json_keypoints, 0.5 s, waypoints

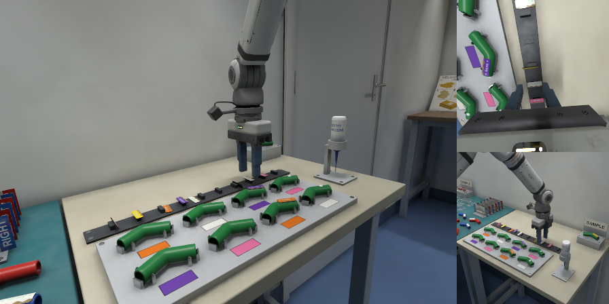R 631 -31 42, -1 0 -100, 98 19 -1, 41. Camera 113 238 235, 89 -37 -25, -39 -92 -4
{"arm": {"points": [631.4, -31.4, 161.9, 600.9, -37.0, 42.1, 660.4, -25.3, 41.7]}}

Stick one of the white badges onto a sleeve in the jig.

{"arm": {"points": [634.8, -31.6, 151.4, 605.5, -38.3, 31.3, 664.5, -24.0, 31.5]}}
